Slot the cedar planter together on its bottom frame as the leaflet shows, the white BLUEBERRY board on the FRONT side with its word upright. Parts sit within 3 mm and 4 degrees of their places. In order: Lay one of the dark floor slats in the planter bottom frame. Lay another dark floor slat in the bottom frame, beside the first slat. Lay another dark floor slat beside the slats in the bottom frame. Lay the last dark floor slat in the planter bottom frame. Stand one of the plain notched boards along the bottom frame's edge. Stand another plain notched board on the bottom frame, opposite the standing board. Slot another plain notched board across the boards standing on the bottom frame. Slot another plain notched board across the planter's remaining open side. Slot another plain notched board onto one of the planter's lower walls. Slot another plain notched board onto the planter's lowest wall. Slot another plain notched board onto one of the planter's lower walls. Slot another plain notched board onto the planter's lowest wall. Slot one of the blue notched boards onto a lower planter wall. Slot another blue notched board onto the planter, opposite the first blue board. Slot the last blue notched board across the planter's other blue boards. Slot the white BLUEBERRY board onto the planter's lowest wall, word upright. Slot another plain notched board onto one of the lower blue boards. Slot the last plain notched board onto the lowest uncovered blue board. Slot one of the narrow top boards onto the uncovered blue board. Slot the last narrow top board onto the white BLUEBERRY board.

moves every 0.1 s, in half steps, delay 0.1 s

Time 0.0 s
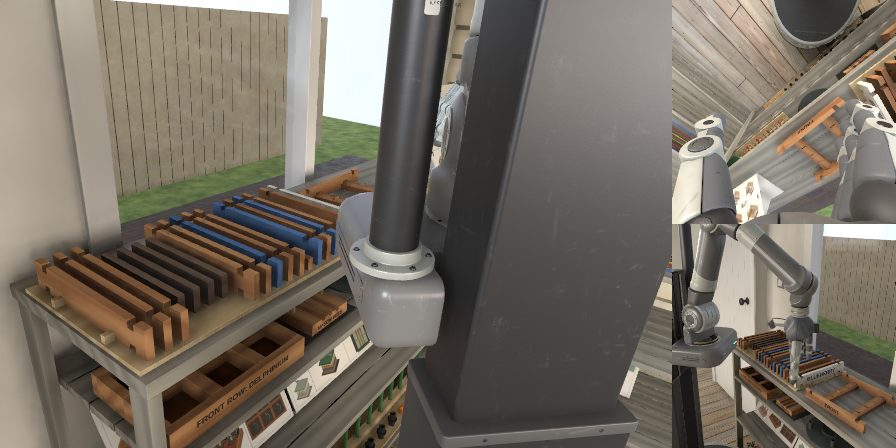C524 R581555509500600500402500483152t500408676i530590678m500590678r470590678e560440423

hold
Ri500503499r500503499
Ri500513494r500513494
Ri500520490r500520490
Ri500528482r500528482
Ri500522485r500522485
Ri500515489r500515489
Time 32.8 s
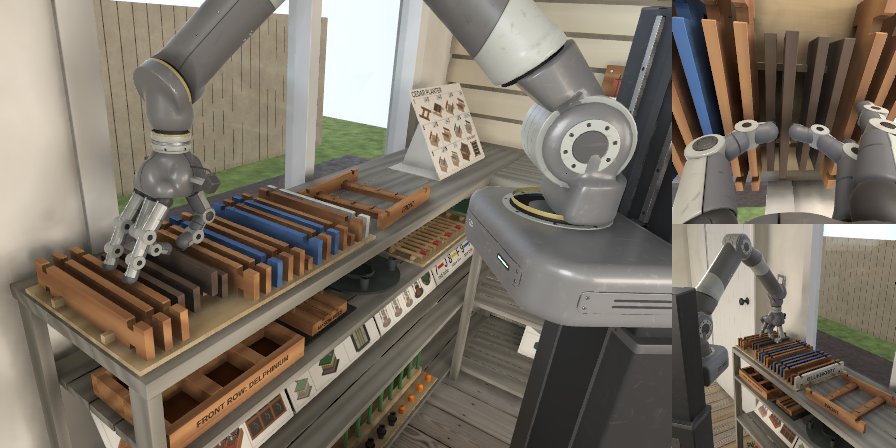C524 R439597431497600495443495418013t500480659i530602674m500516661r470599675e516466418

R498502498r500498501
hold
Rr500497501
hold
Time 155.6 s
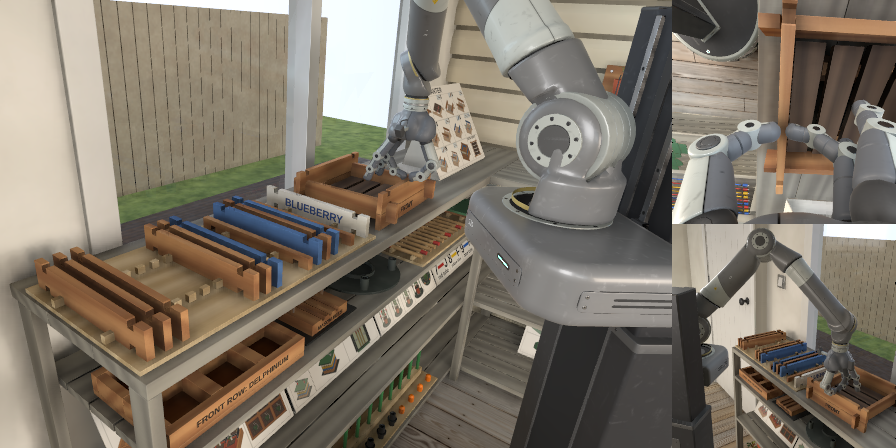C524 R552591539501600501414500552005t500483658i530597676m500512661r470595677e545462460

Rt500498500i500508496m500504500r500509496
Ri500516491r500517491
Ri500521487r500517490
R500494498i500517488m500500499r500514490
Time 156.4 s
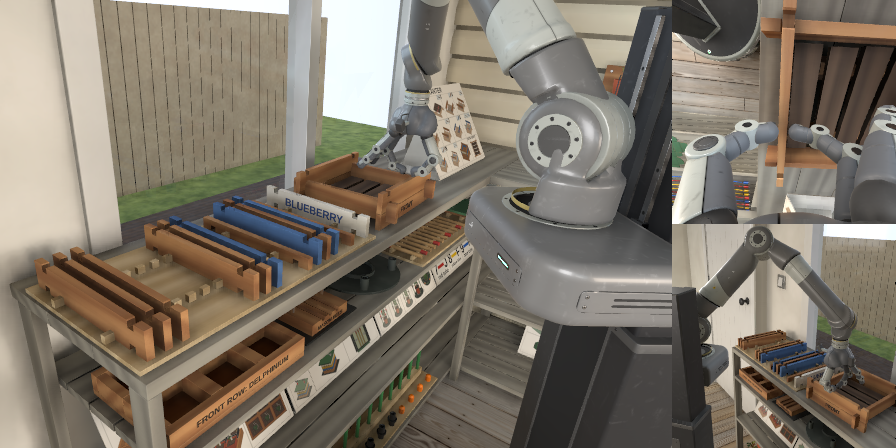C524 R552587539501600501414500552012t500481658i530620661m500516660r470620661e546460458

R466478475
R444484454500504500500r500501499
R421486436500512500500
R406490427500522500500i500502498
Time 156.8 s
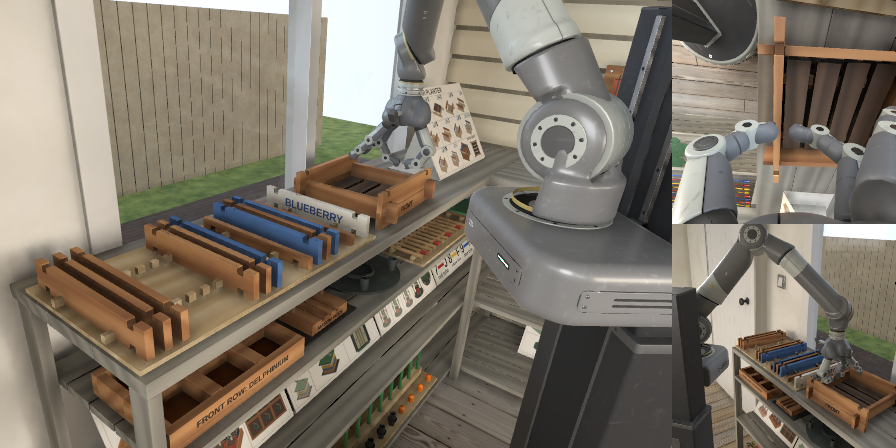C524 R545582534501600501415500553012t500481658i530623659m500516660r470624658e545456451

R403494422500536500500
R403496422500546502500
R401496422500548502500i500503497e462500434
R401498422500548502500e458504431
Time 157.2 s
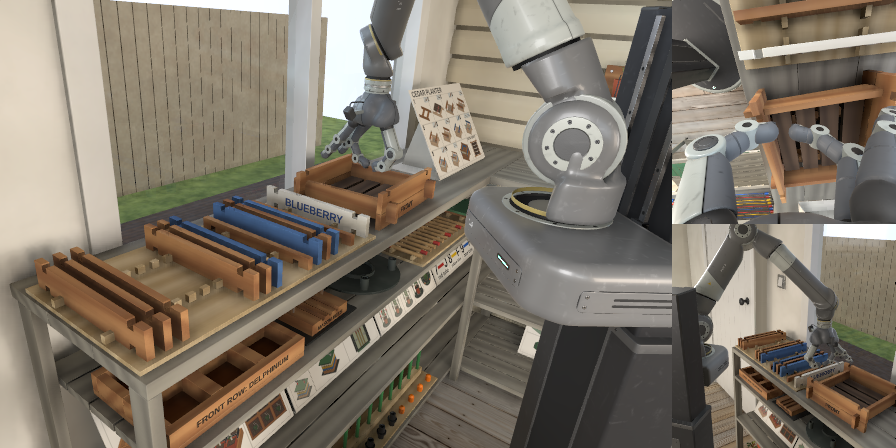C524 R524580517500600502432499573012t500481658i530622659m500516660r470625657e539453437

R401500420500550502500
R403500422500550502500
R401500422500548500500
R401502422500548500500
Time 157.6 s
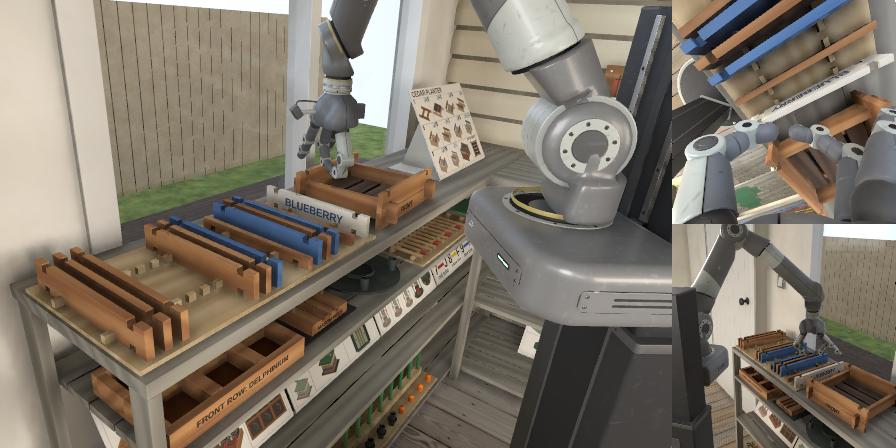C524 R502580499500600502464498593012t500481658i530622659m500516660r470625657e530454421

R401502422502550502500
R401502422502550502500
R401504422502548500500
R401506422502548500500
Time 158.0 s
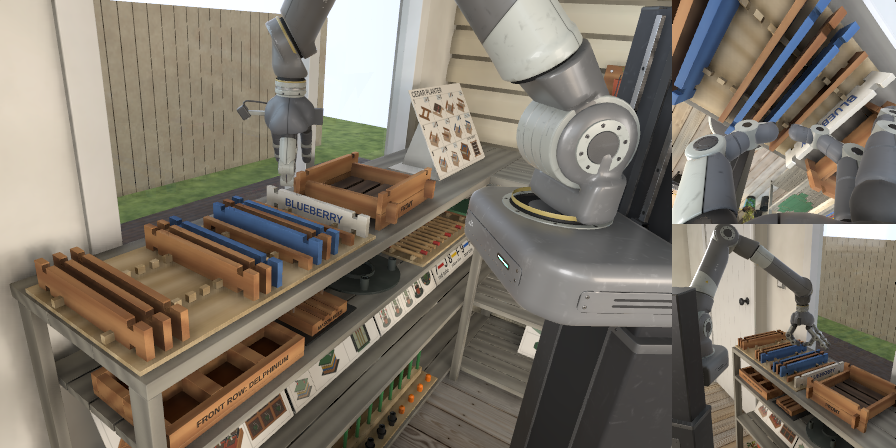C524 R480580482501600503502497600012t500481658i530622659m500516660r470625657e522460406

R403506422502550500500e460552433
R403506422502548502500e461558438
R405508425500542502500
R410510430500536502500
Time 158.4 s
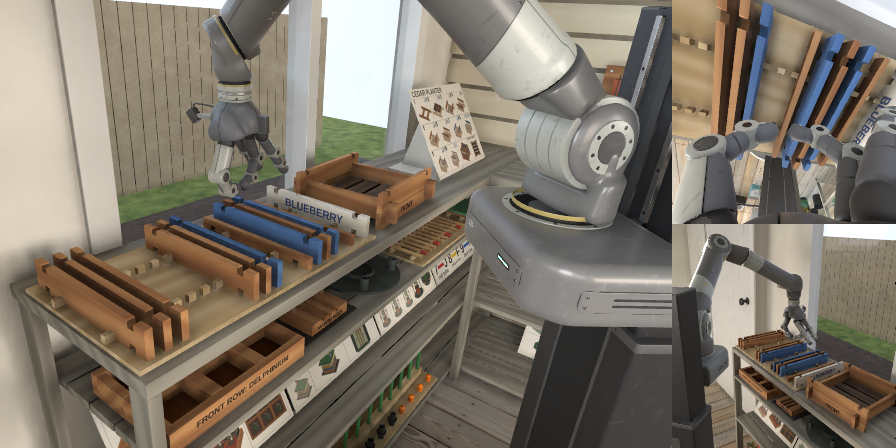C524 R457581464502600505539495592012t500481658i530622659m500516660r470625657e512472391

R422512440500524500500
R437514449500512500500
R452516462500504502500
R470516478
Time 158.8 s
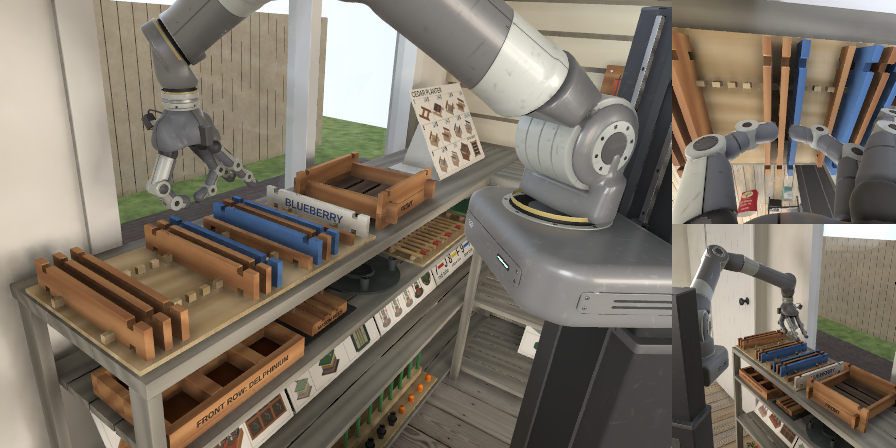C524 R440584450504600505557494582012t500481658i530622659m500516660r470625657e506483384

R485520491
R496520497
R500512500
hold
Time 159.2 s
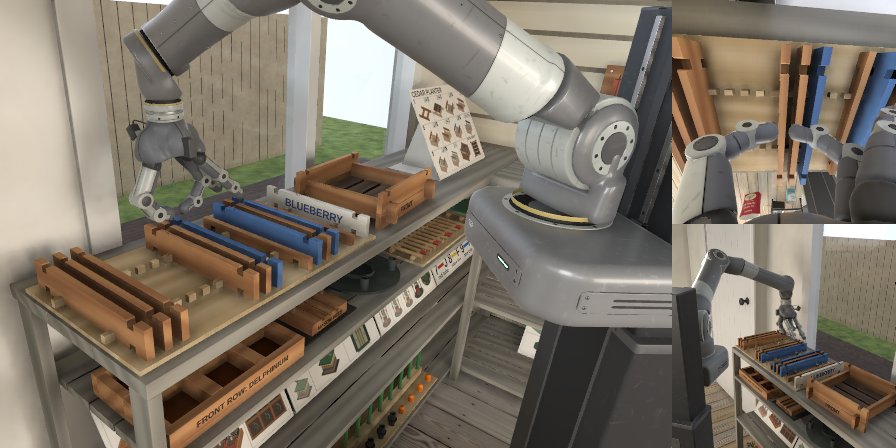C524 R435588447503600504557495582012t500481658i530622659m500516660r470625657e504486384

hold
hold
hold
R514508490
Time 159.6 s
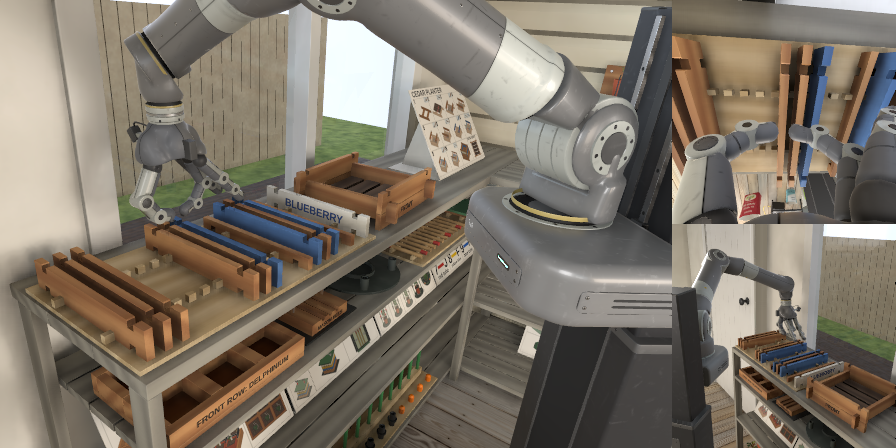C524 R435588447503600504557495582012t500481658i530622659m500516660r470625657e504486384

R528518481
R536524474
R539528475
R532532480
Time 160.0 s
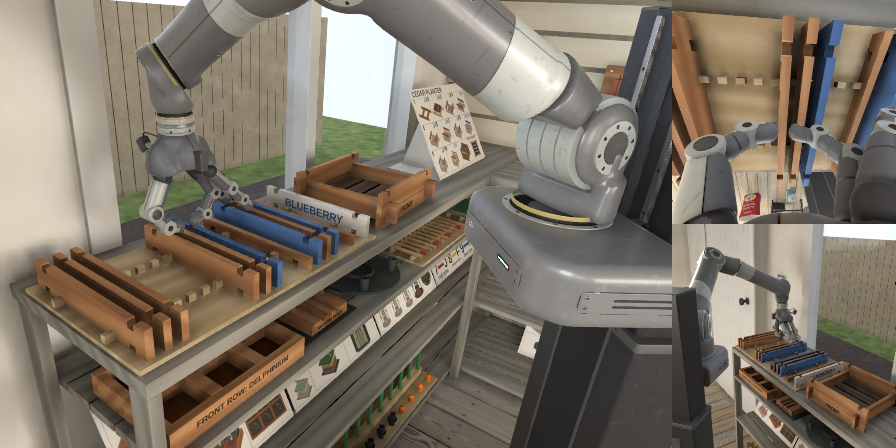C524 R442593443502600504557495582012t500481658i530622659m500516660r470625657e507485380

R521530486
R509526494
R502520498e493514493
hold
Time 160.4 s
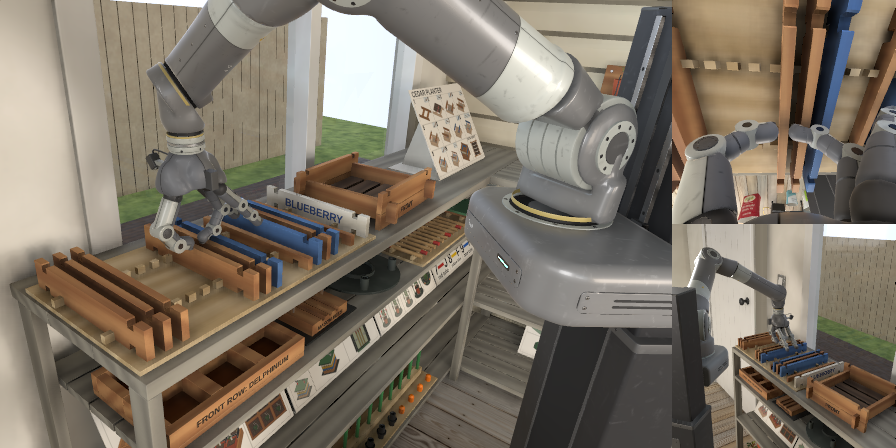C524 R446599440503600504557495582012t500481658i530622659m500516660r470625657e508485376

R500502500
hold
hold
Rt500505499i500502498m500495500
hold
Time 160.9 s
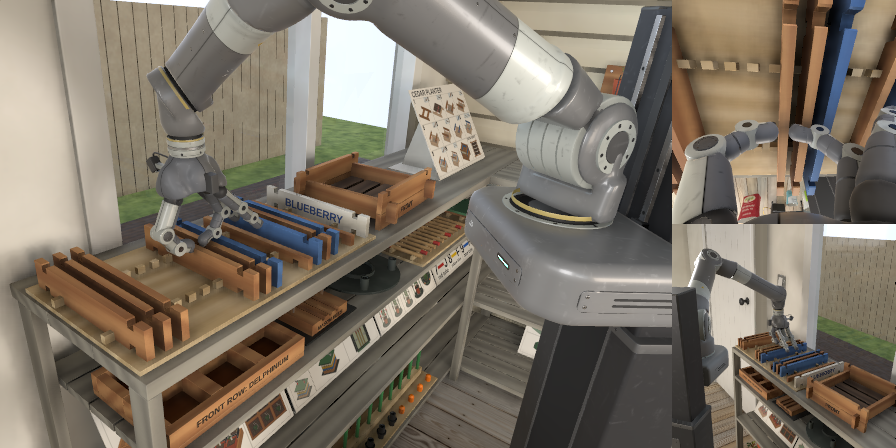C524 R446600440503600504557495582012t500481658i530622659m500516660r470625657e507486376

Rt500505500m500495500
Rt500504500i500503497m500495500
Rt500501499i500503498m500496498r500499501
Rt500502497i500499500m500492495r500495504
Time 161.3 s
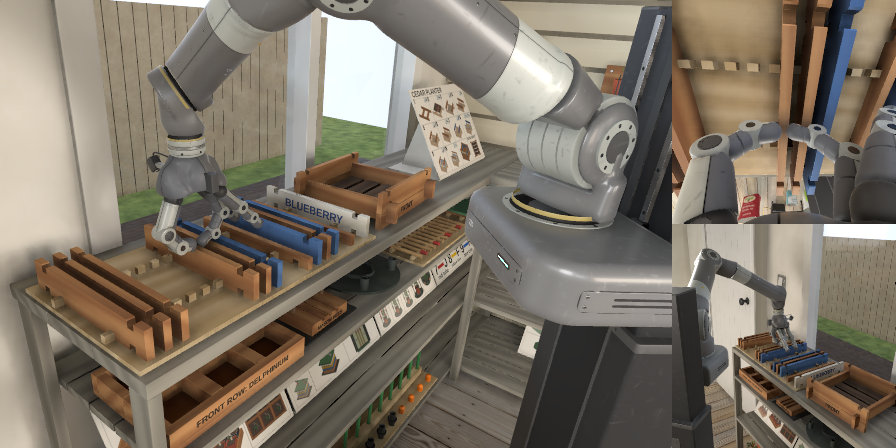C524 R446600440503600504557495582005t500485659i530621660m500513661r470625657e507486376

Rt500504496i500495504m500489493r500493506
Ri500492506m500490494r500493506
Rt500506497i500492506r500492506
Ri500492506r500492506
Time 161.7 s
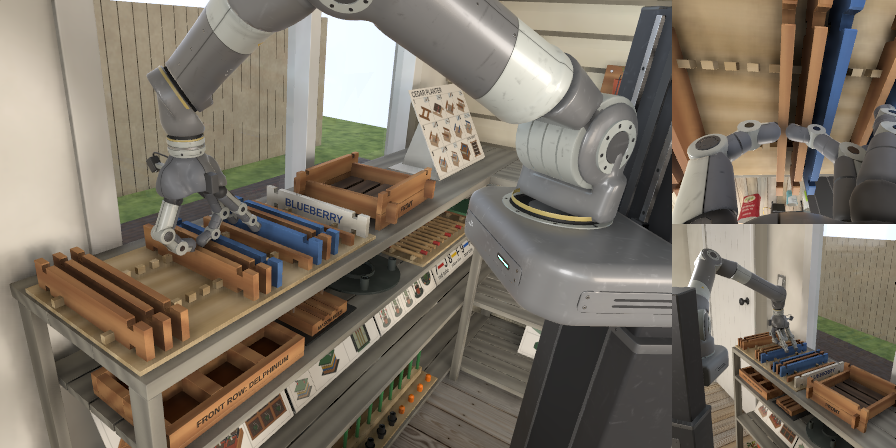C524 R446600440503600504557495582005t500484658i530616664m500512660r470618663e507486376

Ri500492505r500492506
Ri500492505r500492505
Ri500492505r500492505
R500488500i500492505m500490494
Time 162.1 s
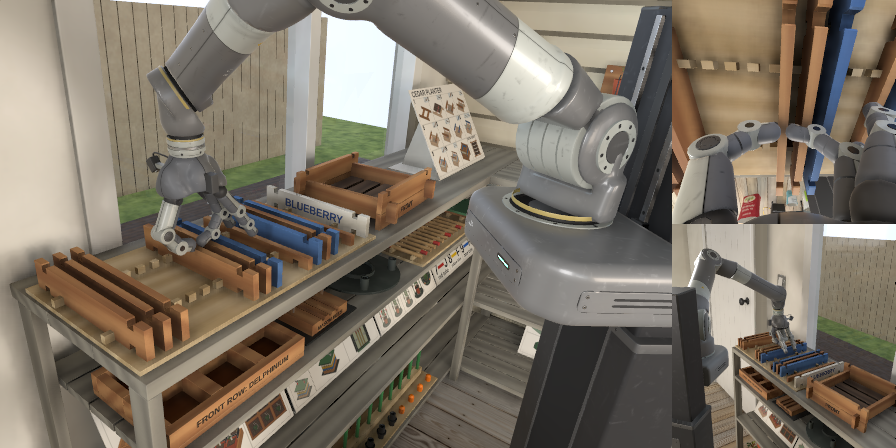C524 R446600440503600504557495582005t500484658i530607670m500512660r470608670e507486376

R500466500i500492505r500494503
R500448500
R500440500r500495502
R500446502i500499500r500495502
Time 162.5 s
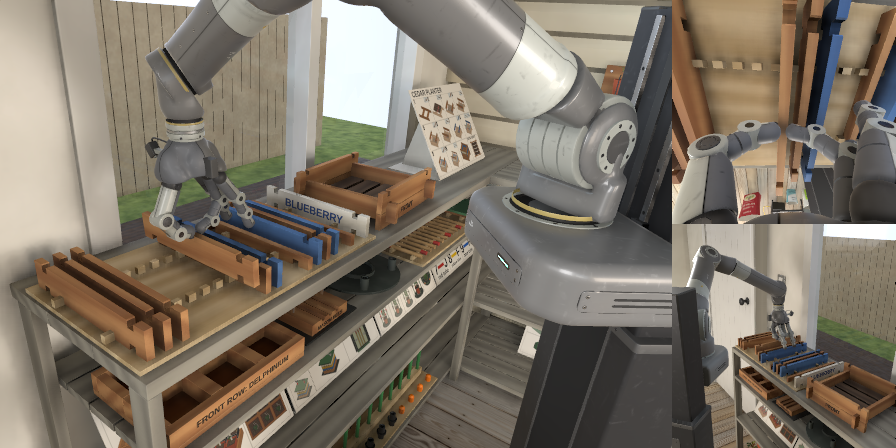C524 R446592440503600504557495582005t500484658i530599675m500512660r470601674e509483376

R502460502
R511472514r500496502
R525476537i500498501
R541478561
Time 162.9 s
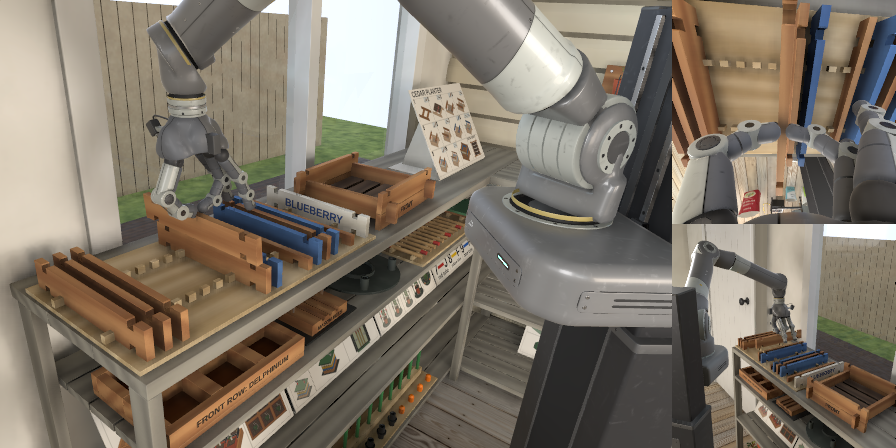C524 R447583443503600505557495582005t500484658i530598675m500512660r470596676e512478377

R555480582
R565482594
R569484599498498500500
R570486601e503480558
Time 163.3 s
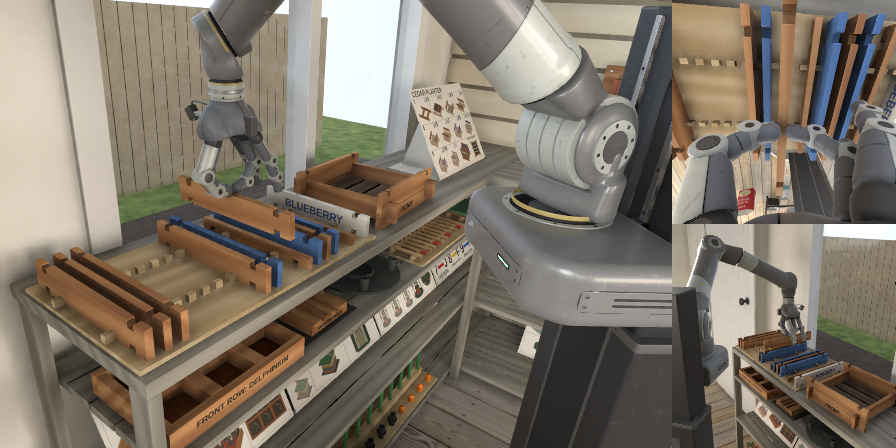C524 R460579461502600504557495582005t500484658i530596676m500512660r470595676e514471385

R572486601e501486557
R570486601500500500500e502486562
R570488601500498500500e503488568
R568490601e503492570
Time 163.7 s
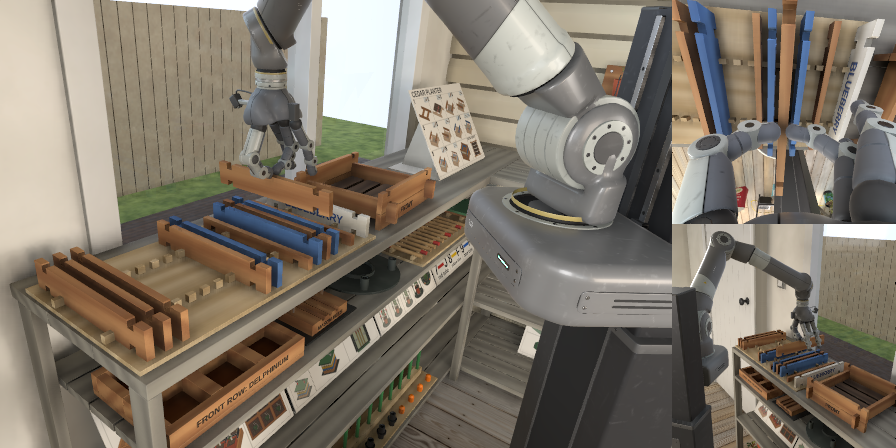C524 R476576484502600503556496583005t500484658i530596676m500512660r470595676e515467399

R568490601500498500500e504494572
R570490601e506498574
R570490601500500502500e508502577
R570490601500500502500e509506579
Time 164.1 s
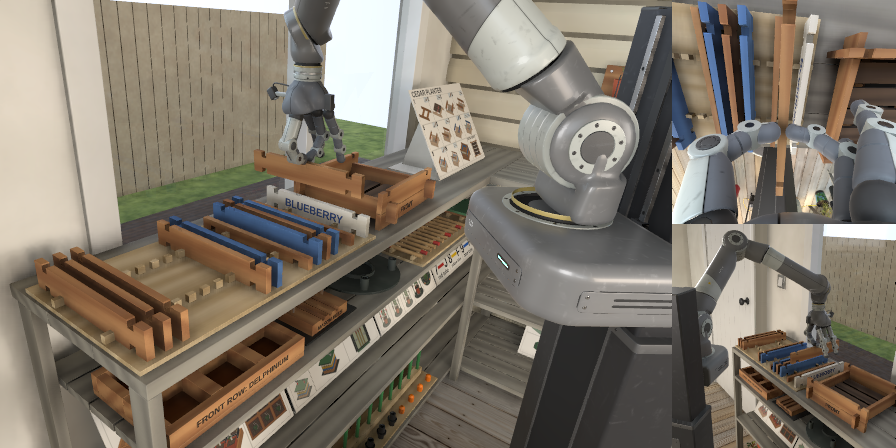C524 R491574506502600502555497584005t500484658i530596676m500512660r470595676e516466416

R570492601500498500500e511510582
R570494599500498500500e513514582
R570494601e515518582
R570492599500500502500e520520585
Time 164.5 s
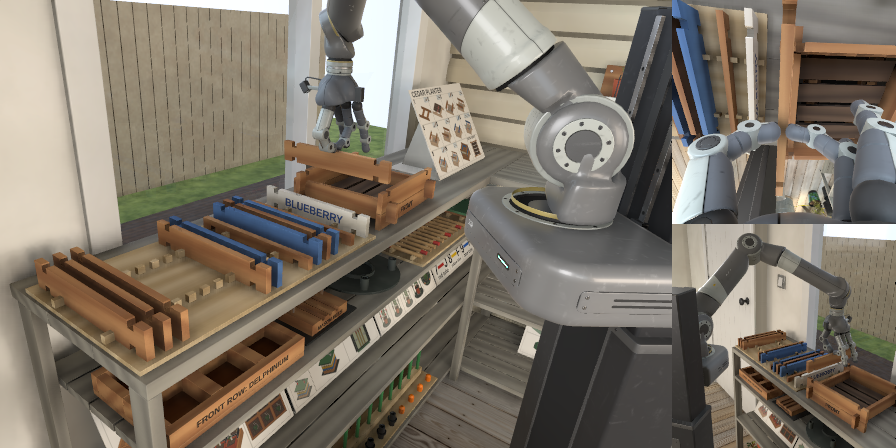C524 R507573529501600501554498584005t500484658i530596676m500512660r470595676e519468434

R570494601500498502500e524526588
R570496601
R570496599500498502500
R569496599
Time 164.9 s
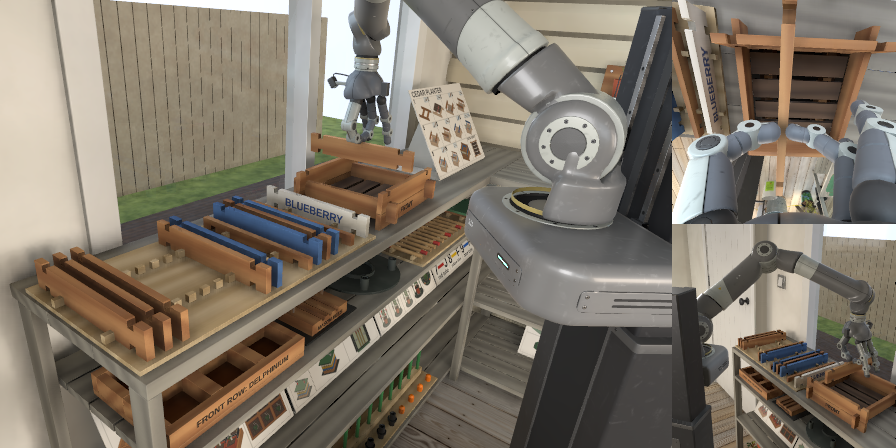C524 R523571552501600500553500585005t500484658i530596676m500512660r470595676e524474454

R567498596
R561502587
R551504573
R538506556
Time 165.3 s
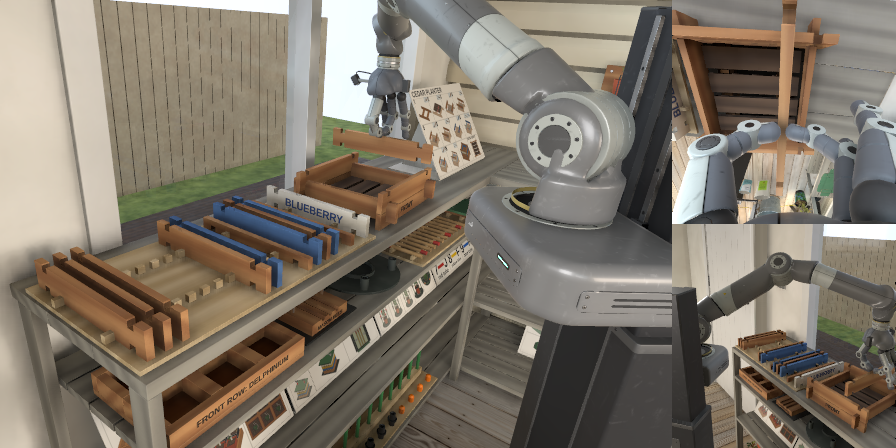C524 R537572572500600499552501585005t500484658i530596676m500512660r470595676e534484473

R527510540
R516514523
R506520509
R500516502
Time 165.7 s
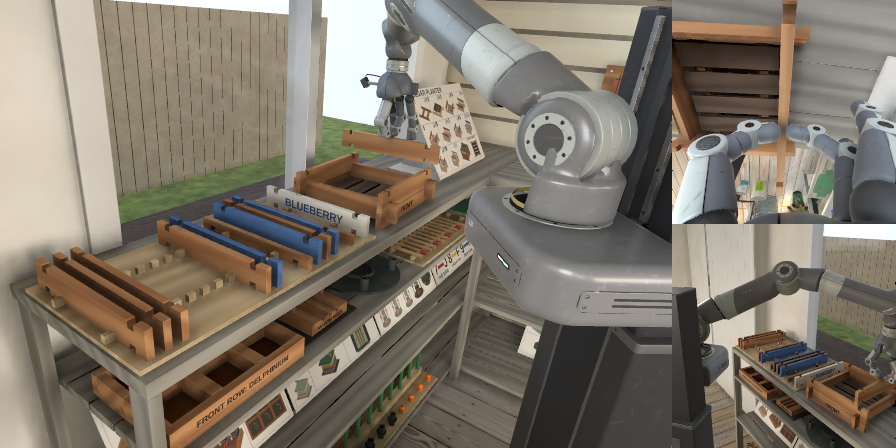C524 R543574580500600499552501585005t500484658i530596676m500512660r470595676e540490482

R500508500
hold
hold
hold
hold
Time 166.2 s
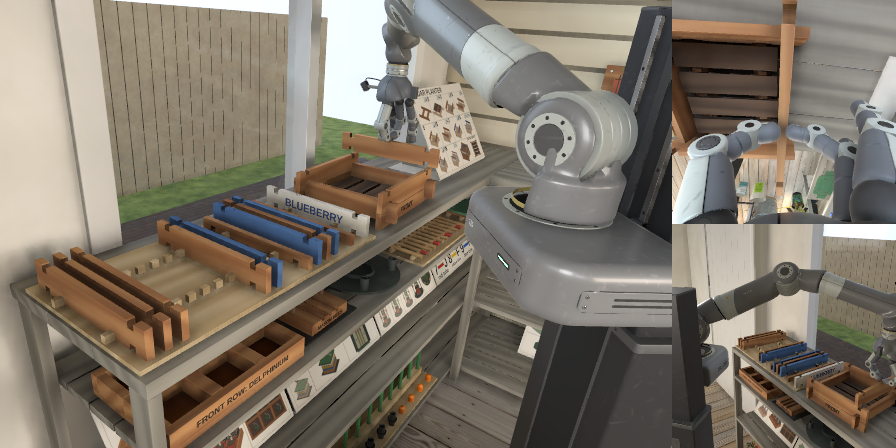C524 R543576580500600500552500585005t500484658i530596676m500512660r470595676e540491482

R500500500
R500506500
R500510498498500500500
R500510498
R502508500
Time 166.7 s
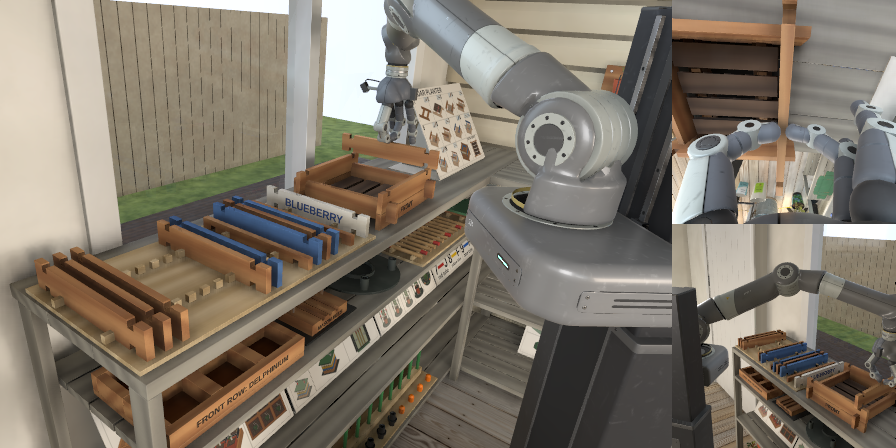C524 R543578580500600499552501585005t500484658i530596676m500512660r470595676e540492483

R502508500
R500508500
R500510500
R500510498
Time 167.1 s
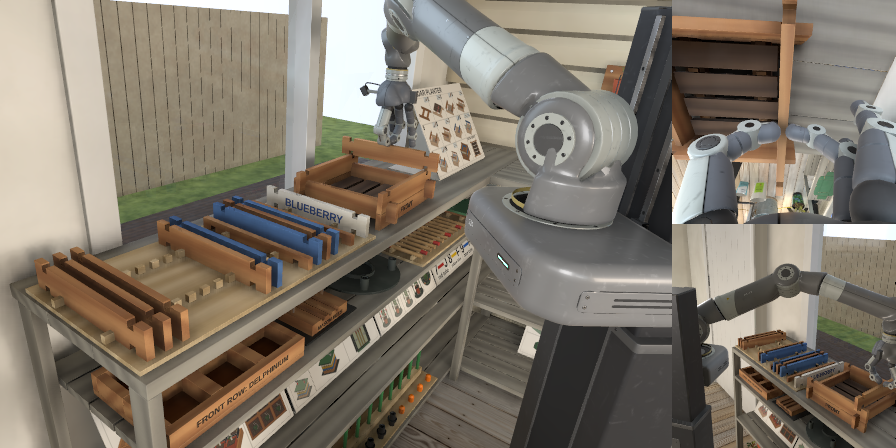C524 R543580580500600499552501585005t500484658i530596676m500512660r470595676e540493483

R500508498
R500508500
R500510500
R502510500
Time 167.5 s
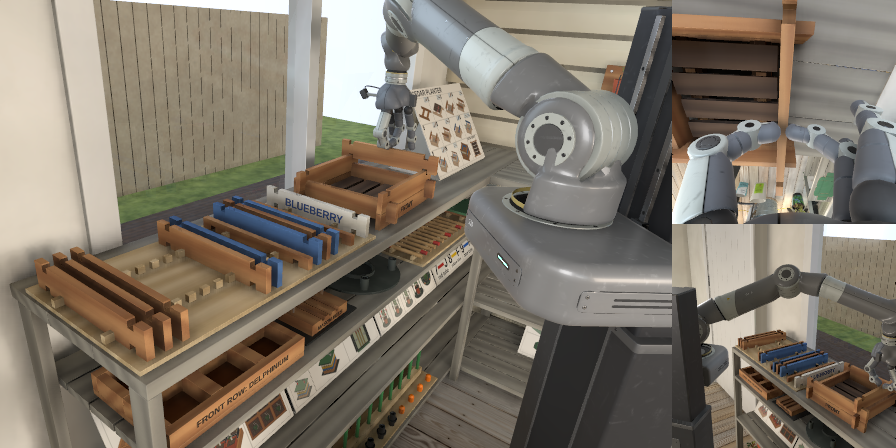C524 R543582580500600499552501585005t500484658i530596676m500512660r470595676e539493484

R500510498
R500510498
R500510500
hold
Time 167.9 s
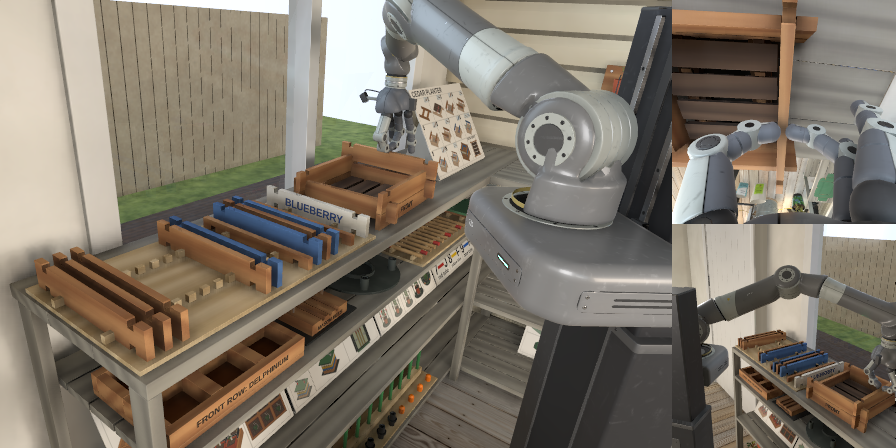C524 R543584580500600499552501585005t500483658i530596676m500512660r470595676e539494484

R500500500t500507496m500491496
hold
hold
R500500500t500503498m500495498
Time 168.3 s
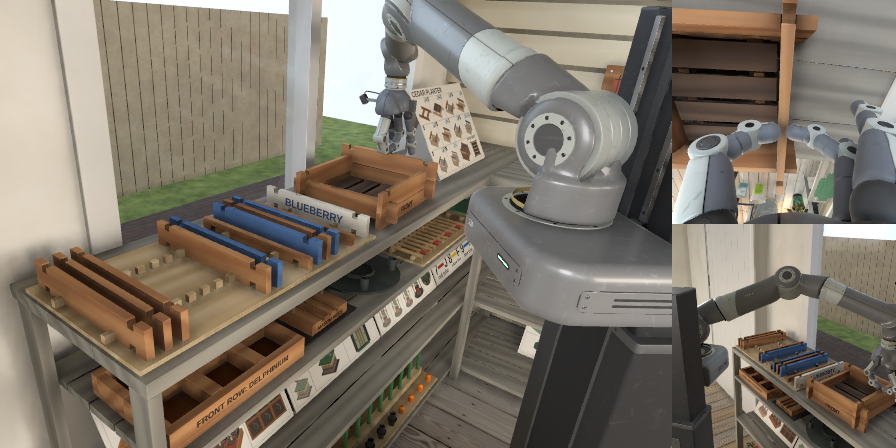C524 R543585580500600499552501585005t500484658i530596676m500512660r470595676e539495484

Rt500499500m500500499
Rt500498500m500501500
Rt500497500m500503500
Rt500496500
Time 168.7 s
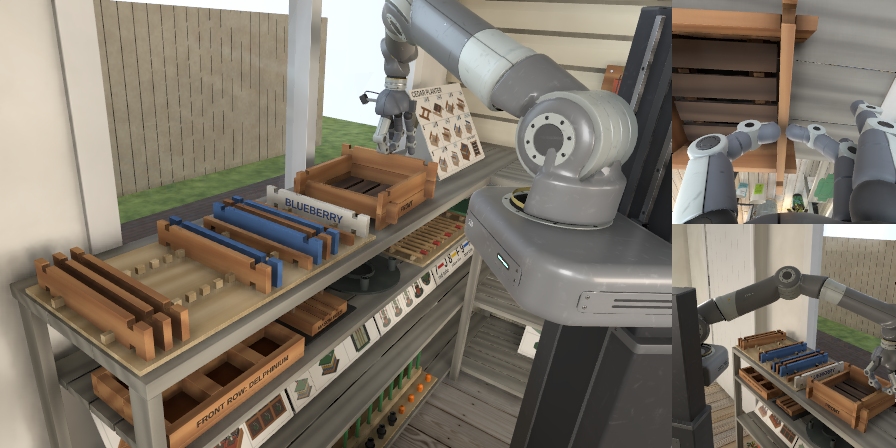C524 R543585580500600499552501585006t500483658i530596676m500512660r470595676e539495484

Rt500498500i500511494m500503500r500511494
Ri500517490r500519490
Rt500501500i500520487r500520488
R500490500i500516489r500516489
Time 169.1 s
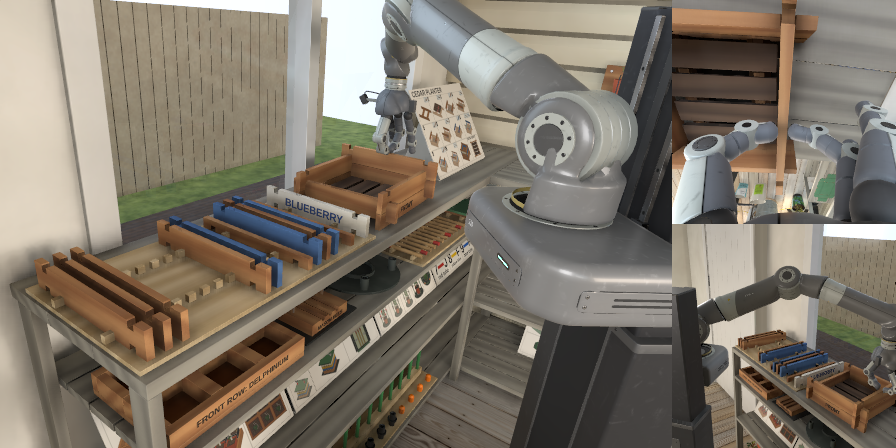C524 R543585580500600499552501585012t500480658i530604672m500516660r470604672e539495484

R500470498i500513490r500507495
R492456488i500509493r500507495
R479454472e479472472
R458458451r500506495
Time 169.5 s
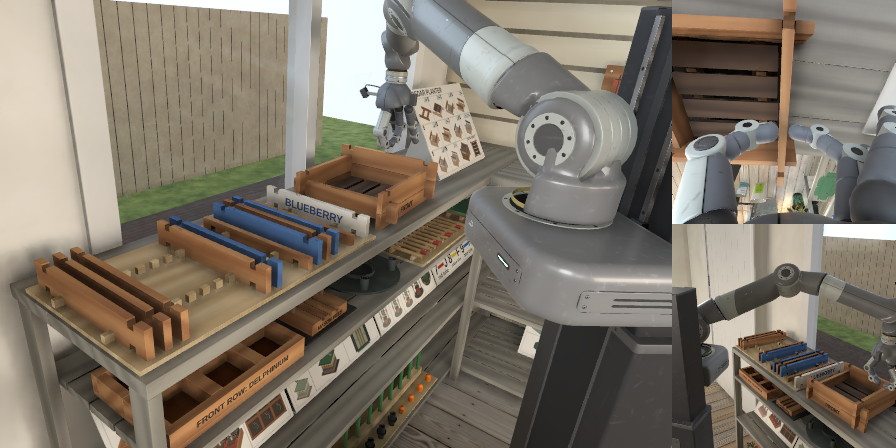C524 R542580579500600499552501585011t500481658i530622659m500516660r470618663e539492482

R441468427
R430478411
R426486406500500498500r500503497
R424492406
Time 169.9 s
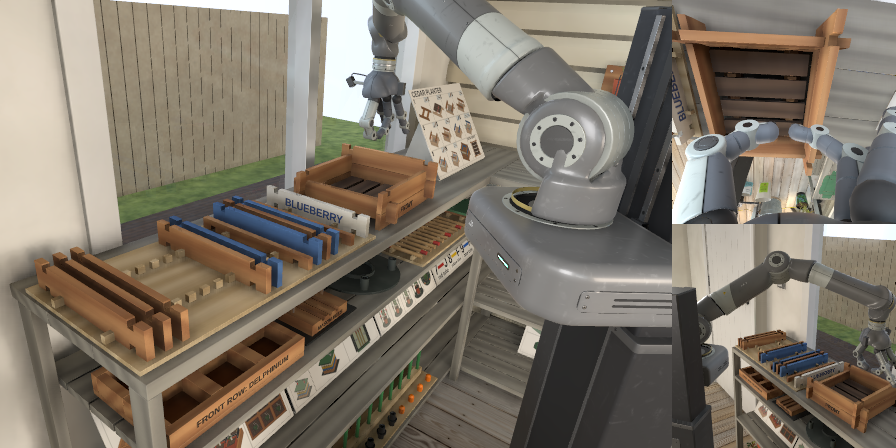C524 R530572564499600500552501585011t500481658i530624657m500516660r470623659e530481468

R422498406498502498500r500502498
R424500406r500504496
R424502406500500498500
R425504404r500504496
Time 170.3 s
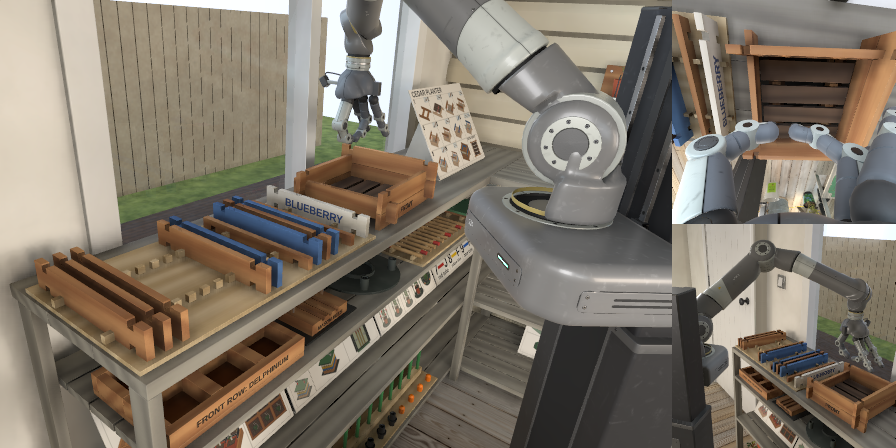C524 R514571543500600500553499585011t500481658i530624657m500516660r470622660e522473449

R425506404500502498500r500504496e473490419
R424506406e474496422
R424508408r500503497
R426510408500502500500
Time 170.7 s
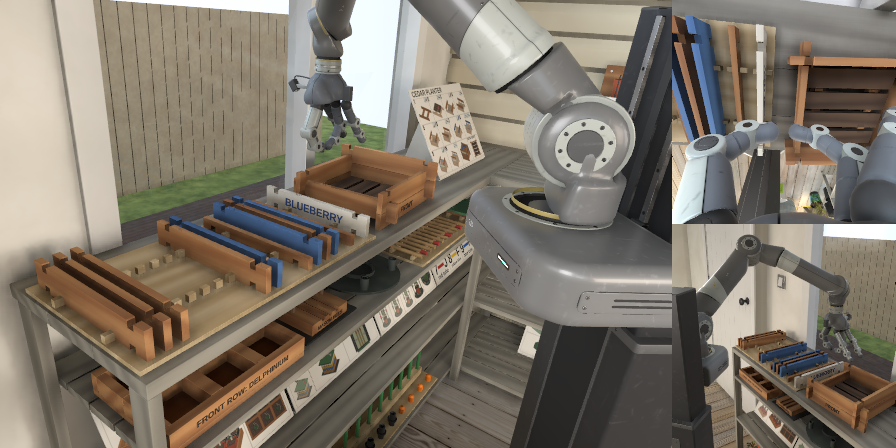C524 R497572522501600502554498584011t500481658i530624657m500516660r470622659e516469430

R426510408
R424510406500500498500
R424512406500500498500
R424514406r500503497
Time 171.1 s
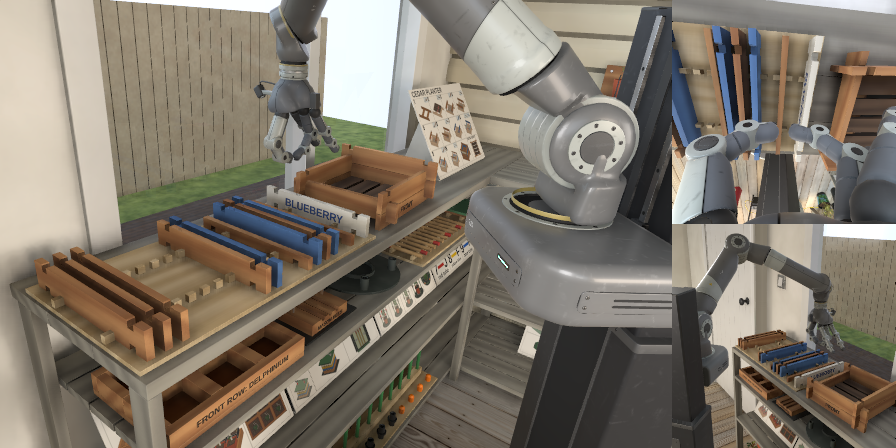C524 R480574502502600503555497584011t500481658i530624657m500516660r470621660e513469414

R426512408500502500500
R426512408
R426516406502502500500r500503497
R428518409e485530442
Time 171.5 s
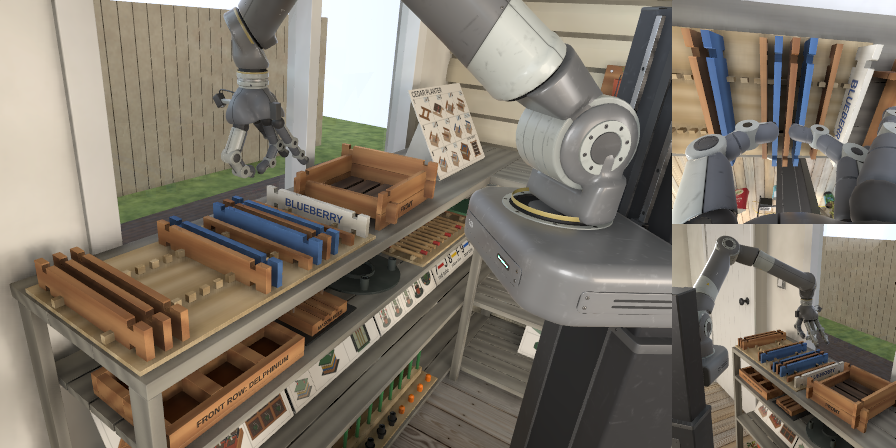C524 R463577481503600503556496583011t500481658i530624657m500516660r470620661e510472401

R429518413500500500500
R436518422r500503497
R447518435
R459518447r500503497
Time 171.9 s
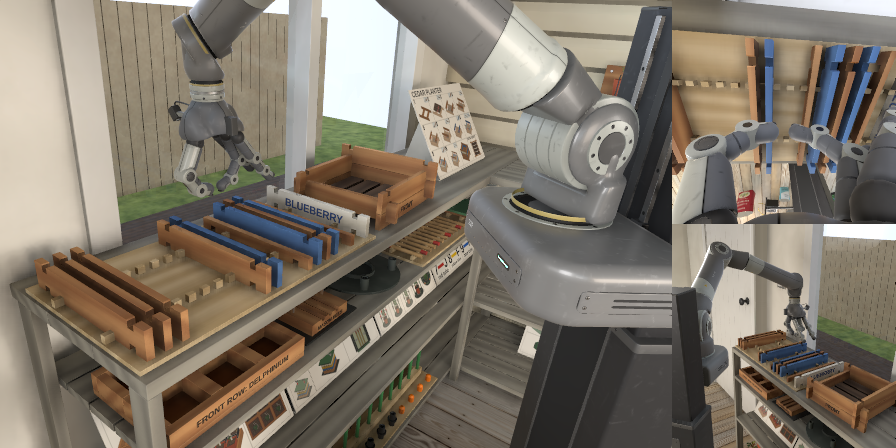C524 R447581462503600504557495582011t500481658i530624657m500516660r470619662e507479389

R471518462r500503497
R482520478r500503497
R493522493
R500518500r500505496
